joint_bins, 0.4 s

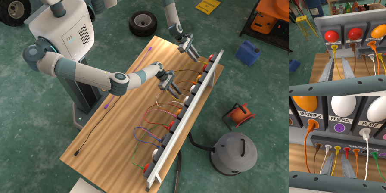R joints 80 -13 -120 69 -140 66 -72, 723 175 135, 71 -1 -70, 0 -100 1, 28. L joints 93 64 -118 106 -147 43 -101, 714 444 233, 71 5 -71, 7 -100 0, 28. Torso joints 875. Base. Camera 911 -521 1446, -26 38 -89, 85 52 -2

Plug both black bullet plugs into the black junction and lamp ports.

138 148 130 192 128 176 173 63 102 105 137 174 100 218 205 63 129 128 128 128
